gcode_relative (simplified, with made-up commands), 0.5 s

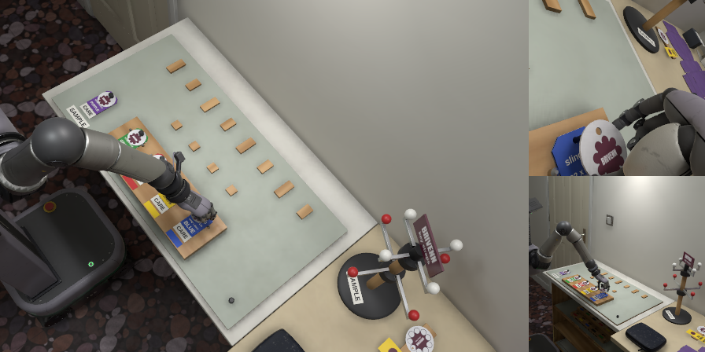R 381 -430 78, 2 -2 -100, 42 -91 3, 34, tips 12 7 104, 13 71 105, 5 36 60, -8 34 54. Base. Camera 110 -797 1314, 35 25 -90, 76 -64 11

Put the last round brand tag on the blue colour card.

G91 G1 X-0.4 Y-3.3 Z-18.8 A0.0 B0.0 C0.0 S31.5
